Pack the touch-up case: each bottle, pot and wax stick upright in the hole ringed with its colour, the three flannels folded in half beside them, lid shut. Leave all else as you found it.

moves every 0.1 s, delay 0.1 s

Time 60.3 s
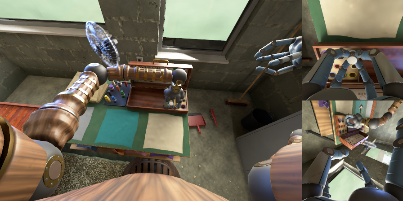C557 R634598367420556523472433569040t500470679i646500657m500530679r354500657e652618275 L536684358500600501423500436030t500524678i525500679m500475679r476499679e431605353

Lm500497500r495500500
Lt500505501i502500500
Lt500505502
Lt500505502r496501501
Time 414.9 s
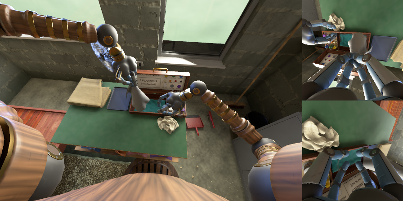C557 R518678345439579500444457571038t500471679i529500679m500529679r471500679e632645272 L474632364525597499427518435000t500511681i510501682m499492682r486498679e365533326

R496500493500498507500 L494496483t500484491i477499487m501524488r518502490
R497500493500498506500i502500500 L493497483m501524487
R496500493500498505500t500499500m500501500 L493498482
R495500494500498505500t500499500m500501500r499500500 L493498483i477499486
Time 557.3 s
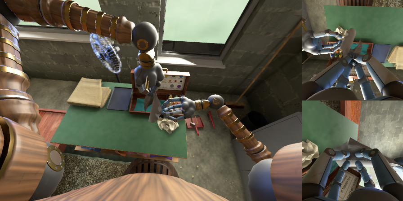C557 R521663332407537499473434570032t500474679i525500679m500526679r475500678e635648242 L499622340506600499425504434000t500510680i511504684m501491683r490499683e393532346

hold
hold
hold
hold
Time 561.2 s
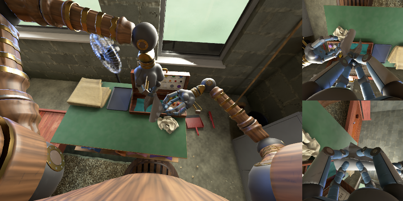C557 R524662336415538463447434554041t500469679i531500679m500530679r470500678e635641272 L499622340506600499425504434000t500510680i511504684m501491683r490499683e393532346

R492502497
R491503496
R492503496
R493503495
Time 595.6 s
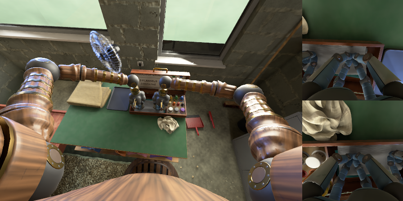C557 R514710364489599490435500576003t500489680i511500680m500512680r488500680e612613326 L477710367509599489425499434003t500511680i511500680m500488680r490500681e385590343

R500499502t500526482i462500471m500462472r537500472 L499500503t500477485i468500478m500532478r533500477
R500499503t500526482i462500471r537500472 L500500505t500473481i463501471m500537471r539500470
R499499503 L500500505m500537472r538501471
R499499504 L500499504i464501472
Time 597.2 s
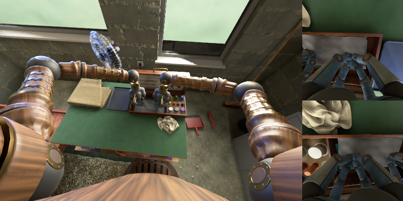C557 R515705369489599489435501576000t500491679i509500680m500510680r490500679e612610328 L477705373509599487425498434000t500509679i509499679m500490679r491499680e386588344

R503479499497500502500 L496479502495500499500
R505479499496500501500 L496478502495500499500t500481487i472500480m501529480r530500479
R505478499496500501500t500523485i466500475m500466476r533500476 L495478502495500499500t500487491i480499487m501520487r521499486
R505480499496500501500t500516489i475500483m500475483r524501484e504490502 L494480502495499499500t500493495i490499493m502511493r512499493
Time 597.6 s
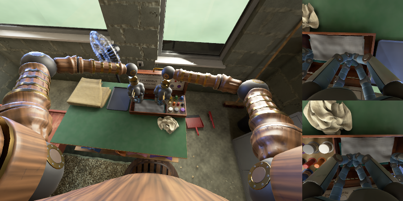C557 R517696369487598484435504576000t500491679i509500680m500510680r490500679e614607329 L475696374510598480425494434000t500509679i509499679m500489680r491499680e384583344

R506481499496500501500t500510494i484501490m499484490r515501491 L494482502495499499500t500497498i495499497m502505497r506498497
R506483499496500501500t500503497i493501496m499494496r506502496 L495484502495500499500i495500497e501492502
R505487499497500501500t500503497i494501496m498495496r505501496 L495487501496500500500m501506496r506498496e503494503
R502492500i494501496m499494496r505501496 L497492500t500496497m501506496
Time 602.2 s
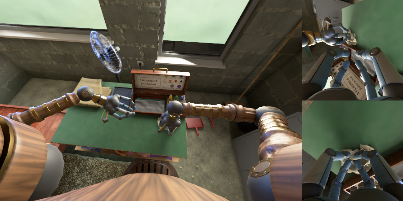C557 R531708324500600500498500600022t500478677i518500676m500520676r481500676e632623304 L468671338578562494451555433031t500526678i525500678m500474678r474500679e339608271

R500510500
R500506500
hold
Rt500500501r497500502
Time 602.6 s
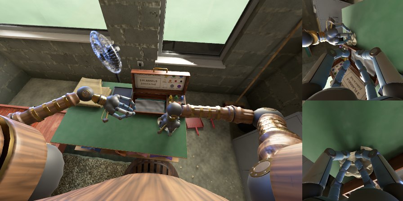C557 R531711324500600500498500600027t500475678i523500678m500523678r477500678e632625303 L468671338578562494451555433031t500526678i525500678m500474678r474500679e339608271

hold
Rm500503501r497500501
Rm500503502r498500501
hold
Rm499503502
hold
R500501499
R500502499
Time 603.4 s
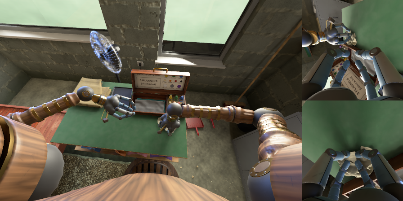C557 R531711324500600500498500600029t500476679i524500678m500524679r475500679e632625303 L468671338578562494451555433031t500526678i525500678m500474678r474500679e339608271

R500503499t500504500i497500501m500497501r505500500
Rt500505500i496500501m500496501r506500500
Rt500506500i495500500m500495500r506500500
Rt500506500i494500500m500494500r506500500
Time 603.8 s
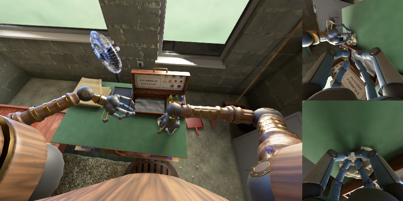C557 R531712324500600500498500600021t500479679i521500680m500520679r479500680e632625303 L468671338578562494451555433031t500526678i525500678m500474678r474500679e339608271

Rt500506499i494500499m500494499r506500499
Rt500506499i494500499m500494499r507500499
Rt500505499i494500499m500494499r507500499
Rt500504500i494500500m500495500r506500499
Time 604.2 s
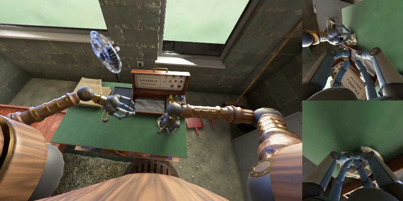C557 R531712324500600500498500600008t500486679i516500679m500515679r484500680e631625303 L468671338578562494451555433031t500526678i525500678m500474678r474500679e339608271

Rt500504500i494500500m500494500r502500499
Rt500505500i493500499m499493499
Rt500506499i491500499m500497498
Rt500504498i492500496m500493496r507500497
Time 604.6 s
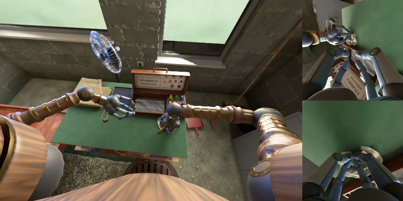C557 R531711324500600500498500600005t500488680i513500681m500513681r484500680e632625303 L468671338578562494451555433031t500526678i525500678m500474678r474500679e339608271

Rt500514492i479501487m500478488r521500489
Rt500522486i468501477m500466478r533499479
Rt500526482i464500472m500461472r538500473
Rm500462471
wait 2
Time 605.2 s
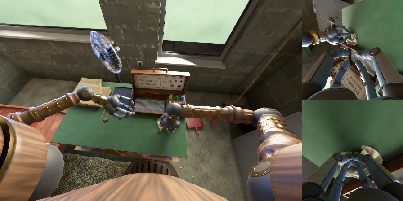C557 R531712324500600500498500600001t500490680i508500679m500511680r486500680e632625303 L468671338578562494451555433031t500526678i525500678m500474678r474500679e339608271

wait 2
R500498499
R500493499
R500490499
R500488499
R500486500
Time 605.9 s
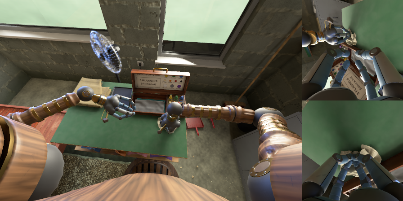C557 R531709323500600500498500600001t500490679i508500679m500511680r486501680e632625303 L468671338578562494451555433031t500526678i525500678m500474678r474500679e339608271

R500485501
R500484500e501492506
R500484500
R500483501
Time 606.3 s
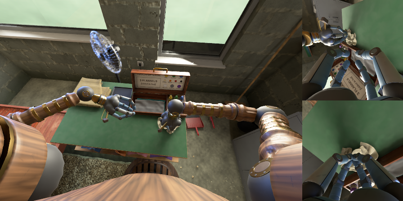C557 R531702324500600500498500600001t500490679i508500679m500511680r486501679e633622304 L468671338578562494451555433031t500526678i525500678m500474678r474500679e339608271

R500483501
R499482501
R498482501
R498482501
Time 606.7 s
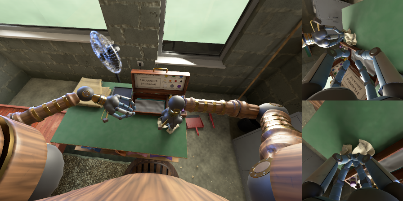C557 R531695325500600500498500600001t500490679i508500679m500511680r486501680e633620306 L468671338578562494451555433031t500526678i525500678m500474678r474500679e339608271

R499483501
R498484501
R498484501
R498484502e498492508
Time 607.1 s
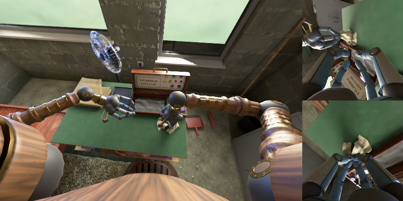C557 R530687326500600500498500600001t500490679i508500679m500511680r486501680e633618308 L468671338578562494451555433031t500526678i525500678m500474678r474500679e339608271

R498485502e498492508
R498487501e497494506
R497488501
R497489501
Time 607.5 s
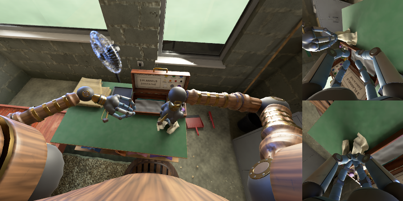C557 R530681327500600500498500600001t500490679i508500679m500511680r486501680e632615311 L468671338578562494451555433031t500526678i525500678m500474678r474500679e339608271

R498491500
R499495500
hold
hold
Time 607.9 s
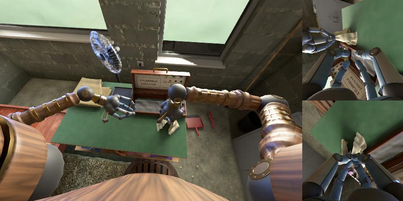C557 R529677327500600500498500600001t500490679i508500679m500511680r486501680e631614312 L468672338578562494451555433031t500526678i525500678m500474678r474500679e339608271

hold
hold
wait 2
R498494501 L499499499
R496488503 L499498499500500499500
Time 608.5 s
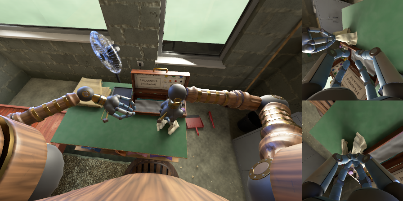C557 R529677327500600500498500600001t500490679i508500679m500511680r486501680e631614312 L468672338578562494451555433031t500526678i525500678m500474678r474500679e339608271

R494485504 L499497499500499498500
R493484504500500501500 L499496499
R493482505 L499496499500499498500
R493480506500500501500e495489511 L499496500i501500500m500499500r499500500
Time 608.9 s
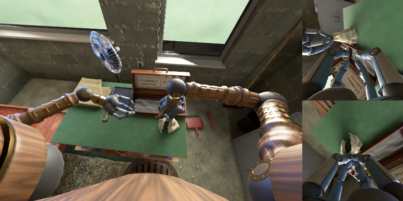C557 R526670330499600500498500600001t500490679i508500679m500511680r486501680e629612315 L468670338579561495453556432031t500526678i525500678m500474678r474500679e339608269

R492479505e496479516 L499497500500499498500
R491478505500500501500e497470519 L499496499500499498500
R491477505501500501500e496475516 L499496499500499498500
R491475505500500502500e495484511 L498495499500499497500
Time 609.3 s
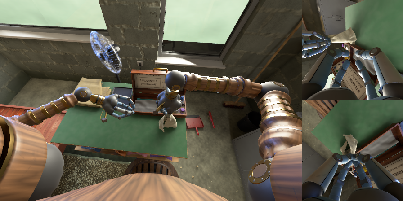C557 R523661333498600500498500600001t500490679i508500679m500511680r486501680e627603322 L467669338581558496456558431032t500526678i526500678m500474678r474500679e339610266

R491475505 L498495500500499497500
R491475505500500501500 L499496500500499498500t500501500
R491475504 L499496500500499498500
R491475504500500501500e494474513 L499495499500499498500
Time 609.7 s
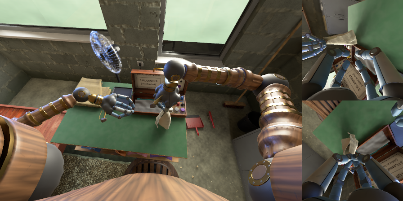C557 R518649335496600500498500600001t500490679i508500679m500510680r486501680e624597327 L467667338583555497459559430033t500526678i526500678m500474678r474500679e339611264

R491475504500500502500e498464512 L498495499500499498500
R491474504e497473510 L499495500500499497500
R491475503500500501500e492483509 L499496500500499497500
R492477502500500501500e494488507 L499496499500499498500t500501500i501500500m500499500r499500500
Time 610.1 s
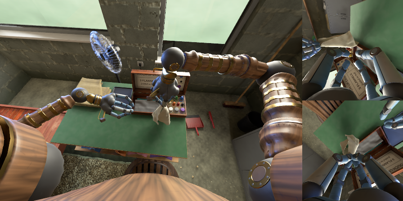C557 R514638337494600500498499600001t500490679i508500679m500510680r486501680e621585333 L466665339586552499462560430033t500527678i526500678m500474678r474500679e340612261

R493478502500500501500e494489506 L499496499500499498500
R493479502e495490506 L499496500500499498500
R493481502500500501500e495491505 L499496500500499498500
R494482501e494490505 L499497499
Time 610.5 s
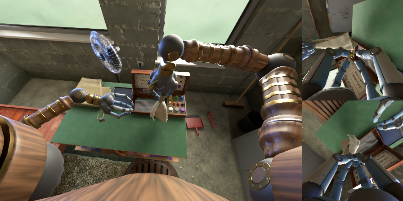C557 R511629339493600500498499600001t500490679i508500679m500510680r486501680e618580336 L466663339587549500465561429035t500527678i527500678m500473678r473500679e340614258

R495484500500500501500e495490504 L500497499500499499500
R496487500e496493503 L500497499
R498493500
hold
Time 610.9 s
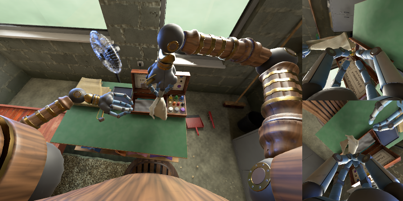C557 R509622339492600500498499600001t500490679i508500679m500510680r486501680e616575338 L466661339588548501467562429035t500527678i527500678m500473678r473500679e340614257

R500499499
hold
hold
hold
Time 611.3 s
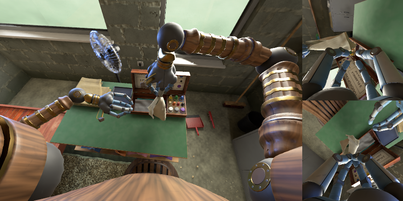C557 R509621339491600500498500600001t500490679i508500679m500510680r486501680e616574338 L466661339588548501467562429035t500527678i527500678m500473678r473500679e340614257

hold
hold
hold
hold
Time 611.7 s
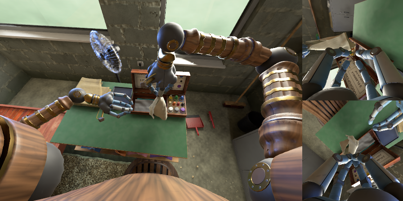C557 R509621339492600500498500600001t500490679i508500679m500510680r486501680e616574338 L466661339588548501467562429035t500527678i527500678m500473678r473500679e340614257

hold
hold
hold
hold
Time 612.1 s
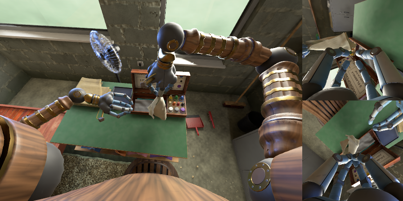C557 R509621339492600500498500600001t500490679i508500679m500510680r486501680e616574338 L466661339588548501467562429035t500527678i527500678m500473678r473500679e340614257

hold
hold
hold
hold
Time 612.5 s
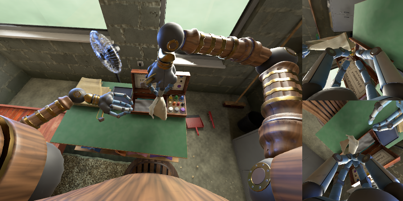C557 R509621339492600500498500600001t500490679i508500679m500510680r486501680e616574338 L466661339588548501467562429035t500527678i527500678m500473678r473500679e340614257

hold
hold
hold
hold
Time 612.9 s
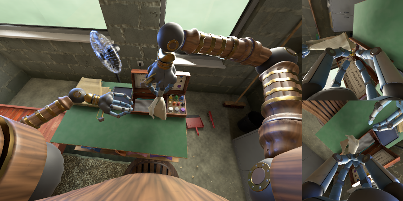C557 R509621339492600500498500600001t500490679i508500679m500510680r486501680e616574338 L466661339588548501467562429035t500527678i527500678m500473678r473500679e340614257

hold
hold
hold
hold
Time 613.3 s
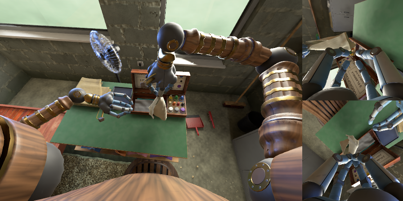C557 R509621339492600500498500600001t500490679i508500679m500510680r486501680e616574338 L466661339588548501467562429035t500527678i527500678m500473678r473500679e340614257

hold
hold
hold
hold
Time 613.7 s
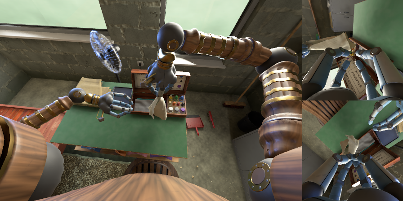C557 R509621339492600500498500600001t500490679i508500679m500510680r486501680e616574338 L466661339588548501467562429035t500527678i527500678m500473678r473500679e340614257

hold
hold
hold
hold
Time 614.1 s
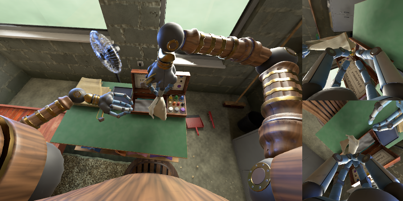C557 R509621339492600500498500600001t500490679i508500679m500510680r486501680e616574338 L466661339588548501467562429035t500527678i527500678m500473678r473500679e340614257

hold
hold
hold
hold
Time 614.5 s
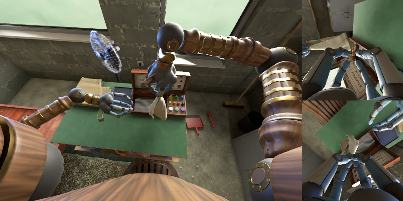C557 R509621339492600500498500600001t500490679i508500679m500510680r486501680e616574338 L466661339588548501467562429035t500527678i527500678m500473678r473500679e340614257

hold
hold
hold
hold
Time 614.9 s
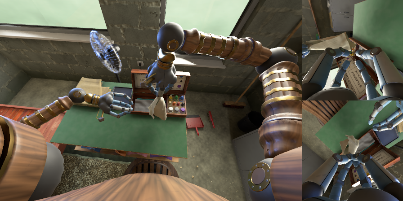C557 R509621339492600500498500600001t500490679i508500679m500510680r486501680e616574338 L466661339588548501467562429035t500527678i527500678m500473678r473500679e340614257

hold
hold
hold
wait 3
R499500501500505500500 L500499500501499499500
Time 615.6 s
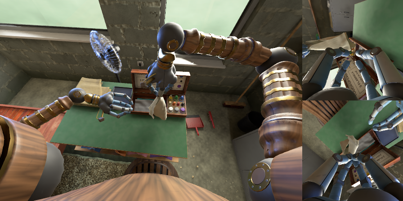C557 R509621339492600500498500600001t500490679i508500679m500510680r486501680e616574338 L466661339588548501467562429035t500527678i527500678m500473678r473500679e340614257

R499500503500509500500 L500499502501497499500
R499500504499511500500 L501499502500496499500
R498499505499512500500 L501499502500497499500i501500500m500499500r499500500
R498499505499512500500 L501499503500496499500
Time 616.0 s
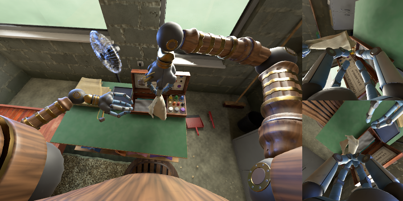C557 R508622341492600500510500600001t500490679i508500679m500510680r486501680e615574338 L466661340588547504470562428035t500527678i527500678m500473678r473500679e341615255

R499500506499513500500 L501498503500495499500
R499500506500514500500 L501498503501495499500
R498499505500514501500 L501498504501495499500
R498499506499514501500 L502498503500495499500
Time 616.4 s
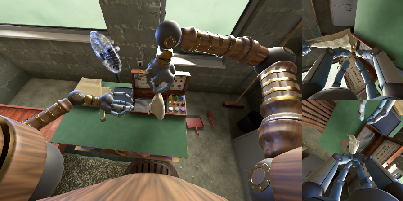C557 R508622344492600501529502596001t500490679i508500679m499510680r486501680e614574339 L466660342588546510476563426036t500527678i528500678m500472679r472500679e341616253

R498500507499514500500 L502499504500495499500t500501500e500498498
R498500507499515500500 L501499504501495499500
R498499506499515500500 L501498504501494499500
R498499506499515500500 L501498504501494499500
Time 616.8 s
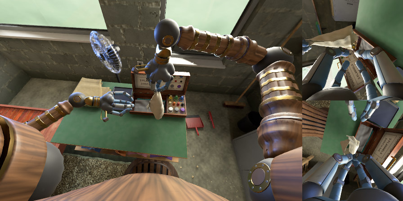C557 R507622348491600501550504586001t500490679i508500679m499510680r486500679e613575339 L467661345588544517483564425036t500528678i528500678m500472679r472500679e341617251

R498499507499516500500e499498501 L501498504501494499500
R498500507499516500500e498496501 L502499505500494499500e498496501
R498500506499515500500 L502499505500494499500t500501500i501500500m500499500r499500500e495492505
R498500506499515501500 L501499504500494499500e496494503
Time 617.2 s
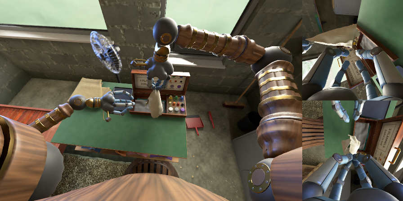C557 R506623351492600501569505572001t500490679i508500679m499510680r487500679e612574340 L467660348587543526491564424037t500528678i528500678m500472679r472500679e341617249

R498499507499515501500 L501498504501494499500e498496500
R498499506499515500500 L501498504501495499500e497494502
R498499506499515500500 L501498504500495499500e495490506
R498500506499514500500 L501499504500495499500e494488509
